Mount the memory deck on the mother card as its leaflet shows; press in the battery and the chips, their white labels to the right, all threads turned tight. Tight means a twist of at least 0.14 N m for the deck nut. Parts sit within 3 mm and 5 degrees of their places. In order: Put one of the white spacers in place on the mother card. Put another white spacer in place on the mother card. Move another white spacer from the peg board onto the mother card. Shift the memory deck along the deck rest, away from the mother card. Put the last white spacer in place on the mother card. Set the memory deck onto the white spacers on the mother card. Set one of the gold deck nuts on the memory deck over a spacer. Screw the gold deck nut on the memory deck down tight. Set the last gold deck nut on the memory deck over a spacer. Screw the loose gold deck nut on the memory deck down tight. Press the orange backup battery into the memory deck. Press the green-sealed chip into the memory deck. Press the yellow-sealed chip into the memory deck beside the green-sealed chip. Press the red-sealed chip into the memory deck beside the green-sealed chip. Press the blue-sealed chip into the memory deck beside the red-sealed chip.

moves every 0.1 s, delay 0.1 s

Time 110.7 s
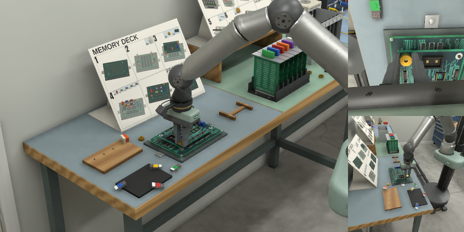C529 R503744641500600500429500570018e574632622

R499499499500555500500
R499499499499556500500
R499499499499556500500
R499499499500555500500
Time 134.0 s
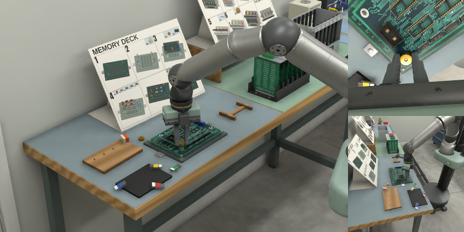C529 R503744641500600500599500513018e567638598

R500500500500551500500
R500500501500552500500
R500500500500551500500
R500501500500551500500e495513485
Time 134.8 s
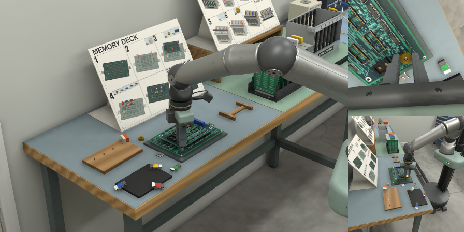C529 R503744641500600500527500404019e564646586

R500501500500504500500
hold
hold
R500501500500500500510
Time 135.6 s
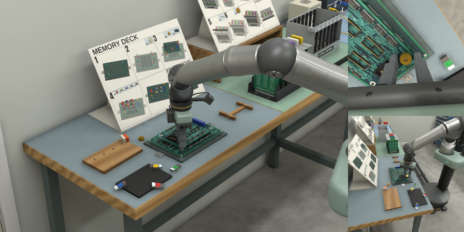C529 R503744641500600500518500402027e564647586

R499487501
R492482504495495504500
R480482511487487509500
R470485518482480515500e494494555
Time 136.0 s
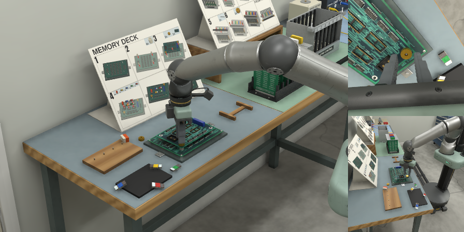C529 R502739642497600497521498402027e565644588

R464491520479477520500e491504564
R462495521479476524500e491514569
R461497523480477526500e492524570
R462498522482479528500e492535568
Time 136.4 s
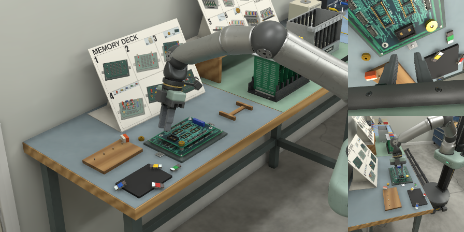C529 R487735650477591465554482418027e562645615

R464501521483481529500
R470509519486485526500
R479519514490491520500
R487524507494495513500
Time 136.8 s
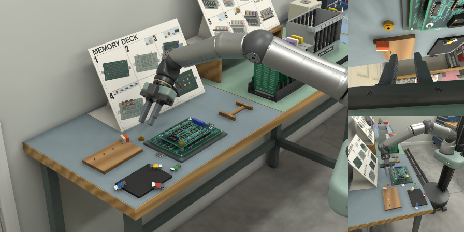C529 R472736660459566437580493441027e560664642

R494522503
R498515501499499502500
R499506500
hold
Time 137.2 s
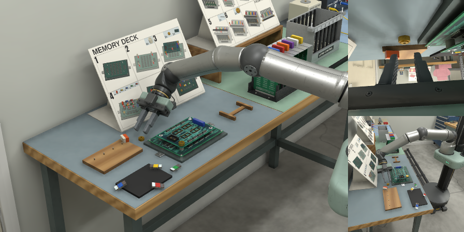C529 R469744662455557431584500445027e560676649

hold
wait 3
R500501500
hold
hold
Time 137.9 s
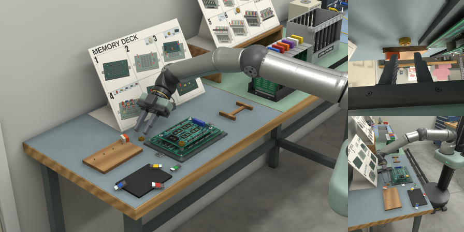C529 R469745662455557431584500445027e560677649

hold
R501506500
R502511501
R501513501
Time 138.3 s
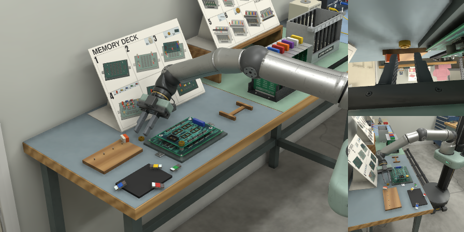C529 R469747662455557431584500445027e560677649

R500510501
R500506500
hold
hold
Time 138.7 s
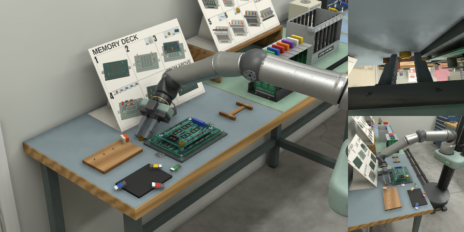C529 R469750662455557431584500445027e560680650

hold
R500500500500500500473
hold
hold
hold
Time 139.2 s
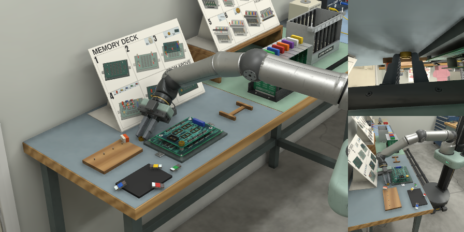C529 R469750662455557431584500445018e560680650

R501497502503501498500
R504490505507501496500
R509488512515500491500
R517493521525499484500e494476473
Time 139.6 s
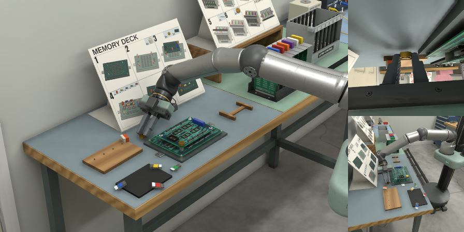C529 R471748664457564436583500444018e560676648

R522499528533500479500e490481464
R524501532537500476500
R526501534538500475500
R526500535539500475500
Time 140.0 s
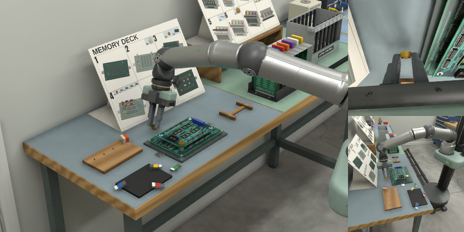C529 R481747676485596476583500445018e557668635

R525499534538500476500
R523500532537500477500
R519502526531500481500
R513506517521500487500
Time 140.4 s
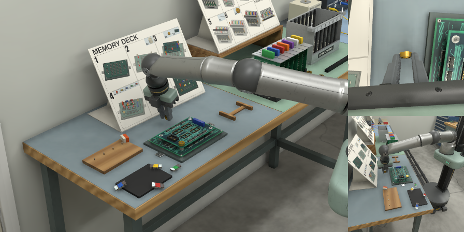C529 R492747690519594529583500444018e552675620

R508506510512500492500
hold
R501501500
hold
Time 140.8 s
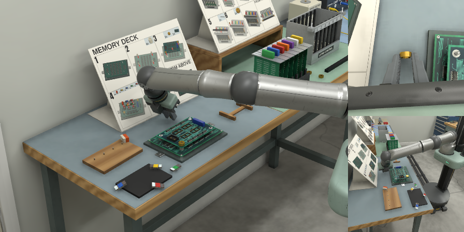C529 R495748694529586543583500444018e550683617

hold
R500502500501500500500
R500504500502500498500
R500505500503500497500
R500505500503500498500
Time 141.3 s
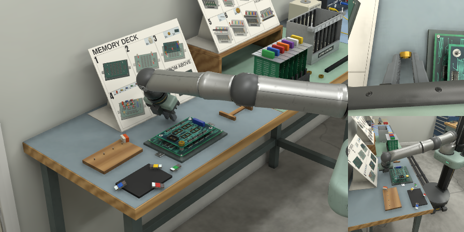C529 R494750694530584545583500445018e550684616

R500504500
R500503500
hold
hold
R500501500500500500512
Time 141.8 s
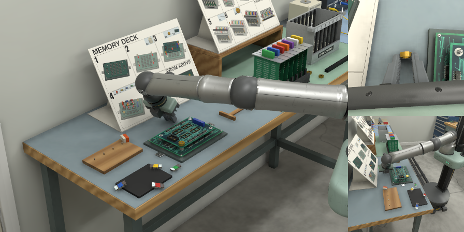C529 R495751694531583547583500445018e550686616

hold
R500501500
Re500503498
hold
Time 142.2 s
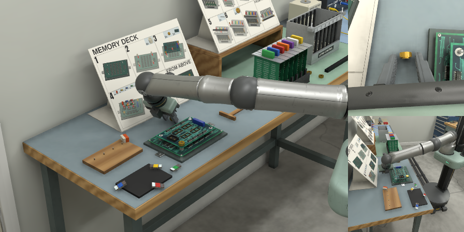C529 R495751694531583547583500444030e550686616

R500500500
R500500500499500501500
R500499500494500504500
R500497500488500508500
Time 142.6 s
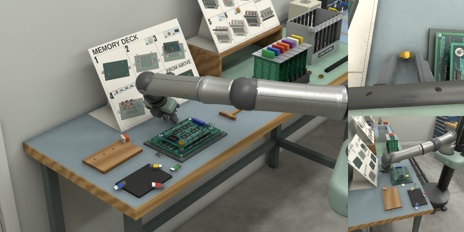C529 R494751694530584545583500445030e550687615

R501496501480500512500
R501498501473500516500
R501499502466500521500
R501499501461500525500e520471555
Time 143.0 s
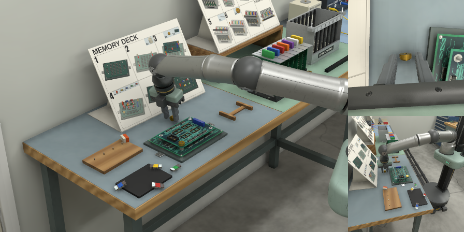C529 R495750694510599514583499445030e552675623

R501500501460500526500
R500501501460500525500
R500499501464500523500
R501499501470500520500
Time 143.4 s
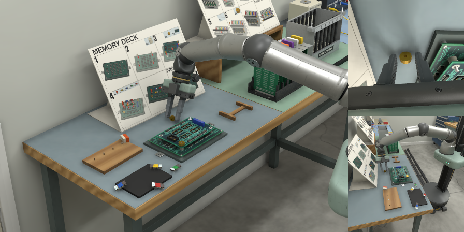C529 R495750694473587458583499445030e562668649

R500498501478500514500
R501500502486500509500
R501500500493500505500
hold
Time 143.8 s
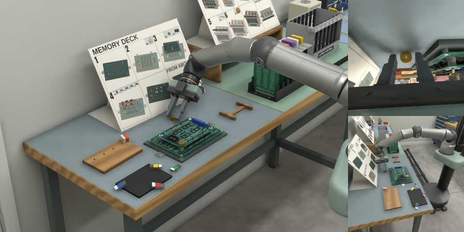C529 R495750695458565437583500445030e570677665

hold
hold
hold
R500502500500502499500
R500503500500503499500
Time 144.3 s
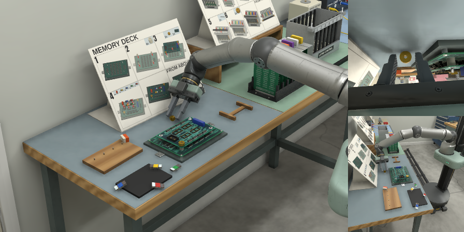C529 R495750695457564436583500445030e571677666

R500502500500502500500
hold
hold
hold
R500499500500500500470
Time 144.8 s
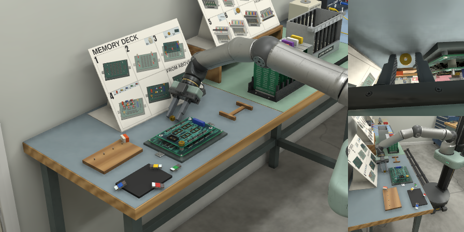C529 R495751695456564437582500442030e570676665

hold
R500500500
hold
R500497500501498502500
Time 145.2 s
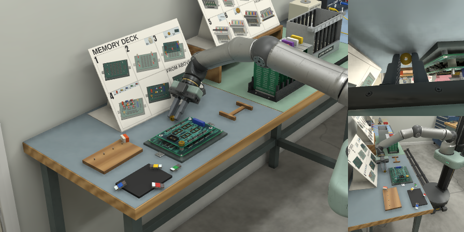C529 R495750695456564437582500442018e570676665

R501491499504494505500
R503488498509488510500
R505488496513481517500e498486493
R506491495516475521500
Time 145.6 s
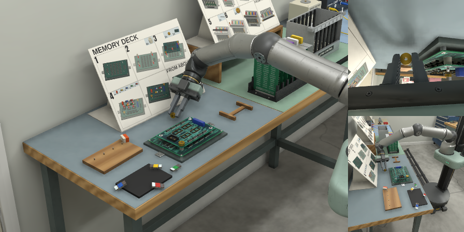C529 R496747694457565438588515455018e571673664

R506493495517472522500
R506494495517471523500
R506495495517471523500
R507496495517471523500
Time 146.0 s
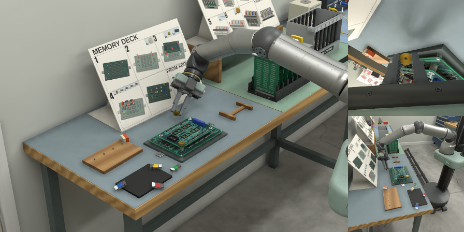C529 R499744692460567438585552502018e571667662

R507496495517470523500
R506496495516470524500
R506496495515470523500e501491495
R507497495515470523500
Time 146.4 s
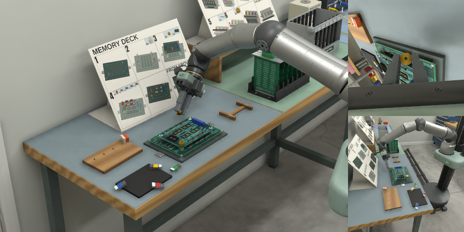C529 R502742690464570438551570550018e572662661

R506497494515469523500
R507497496515469523500
R506497496514469523500
R506497495514468523500
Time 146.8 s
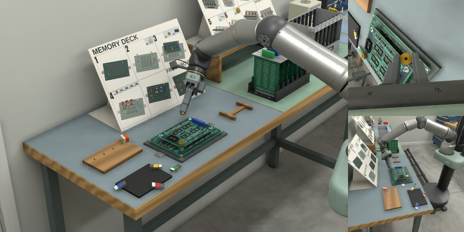C529 R504741687468572439496563577018e573658659

R507498494513468523500
R507497495513469523500e502491497
R507498496513469523500e503491497
R506499495512469522500
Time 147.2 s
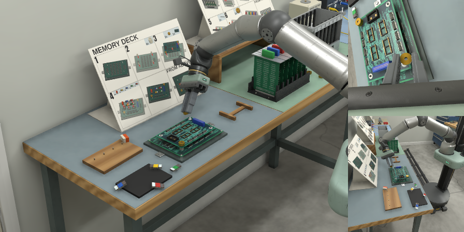C529 R507740685471575440441536572018e575654659

R506499496511470520500
R505501496509475516500
R503504497506482512500
R502504499503489508500
